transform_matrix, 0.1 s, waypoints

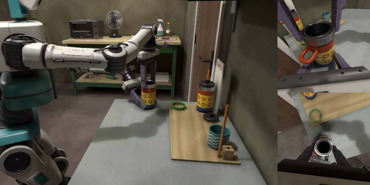R 581 -181 135, 0 0 -100, -89 -45 0, 75. L 583 -187 18, 23 -79 -57, -96 -27 0, 73. Camera 75 -1028 489, 43 82 -38, 88 -47 -1
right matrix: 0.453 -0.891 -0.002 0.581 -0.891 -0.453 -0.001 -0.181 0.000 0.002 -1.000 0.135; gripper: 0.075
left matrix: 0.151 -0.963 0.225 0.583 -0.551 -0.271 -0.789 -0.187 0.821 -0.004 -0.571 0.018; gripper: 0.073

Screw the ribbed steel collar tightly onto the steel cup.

right matrix: 0.009 -1.000 0.004 0.582 -1.000 -0.009 0.006 -0.179 -0.006 -0.004 -1.000 0.134; gripper: 0.073
left matrix: 0.153 -0.961 0.229 0.583 -0.540 -0.275 -0.796 -0.187 0.828 -0.002 -0.561 0.018; gripper: 0.067
